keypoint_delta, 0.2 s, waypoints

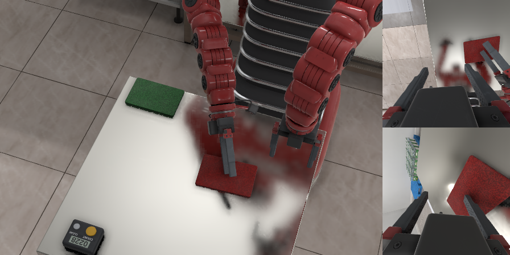R 113 1408 862, 13 59 -80, -9 81 58, 79. L 251 1272 817, 0 100 0, -94 0 33, 80. Camera 1463, 1 82 58, 100 -1 0

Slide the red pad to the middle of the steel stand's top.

R456503486497494496496502500 L500500500
